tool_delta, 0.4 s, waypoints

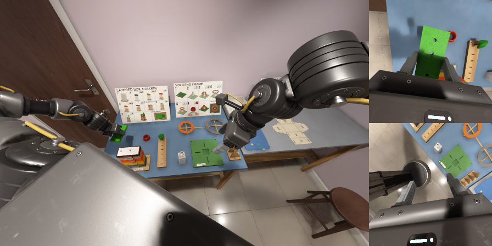R 120 358 224, -30 94 13, 39 0 92, 74. L -412 628 448, 3 94 34, 100 1 -9, 57. Base. Head 28 50. Camera 840, 0 77 64, 100 0 0

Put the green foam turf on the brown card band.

R500500500 L488520478481500551497 B500500500
